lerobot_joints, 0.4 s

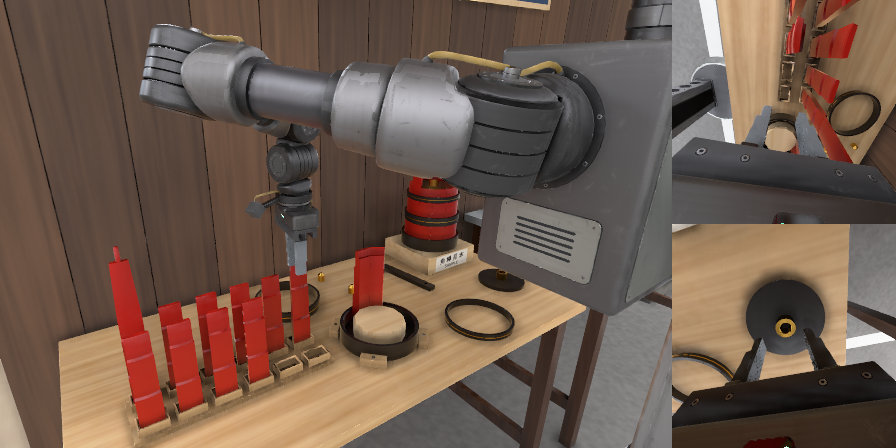R joints 81 49 -124 79 -49 2 -57, 498 -468 76, -1 0 -100, -1 -100 0, 54. L joints 102 37 -114 112 -71 3 65, 485 265 266, 0 0 -100, 99 -14 0, 35. Torso joints 825. Base. Camera -191 620 631, 78 -52 -35, -56 -83 0
{"right_j1.pos": 81.2, "right_j2.pos": 49.1, "right_j3.pos": -123.9, "right_j4.pos": 79.0, "right_j5.pos": -49.4, "right_j6.pos": 1.7, "right_j7.pos": -57.3, "right_grip.pos": 49, "left_j1.pos": 102.1, "left_j2.pos": 37.0, "left_j3.pos": -114.0, "left_j4.pos": 112.0, "left_j5.pos": -70.9, "left_j6.pos": 2.9, "left_j7.pos": 65.4, "left_grip.pos": 32, "t1.pos": 824.7, "forward.pos": 0.0, "left.pos": 0.0, "turn_left.pos": 0.0}

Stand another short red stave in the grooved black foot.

{"right_j1.pos": 81.1, "right_j2.pos": 49.1, "right_j3.pos": -123.9, "right_j4.pos": 78.7, "right_j5.pos": -49.3, "right_j6.pos": 1.8, "right_j7.pos": -57.4, "right_grip.pos": 49, "left_j1.pos": 102.3, "left_j2.pos": 47.1, "left_j3.pos": -117.5, "left_j4.pos": 105.7, "left_j5.pos": -69.9, "left_j6.pos": 3.4, "left_j7.pos": 56.2, "left_grip.pos": 32, "t1.pos": 825.2, "forward.pos": 0.0, "left.pos": 0.0, "turn_left.pos": 0.0}
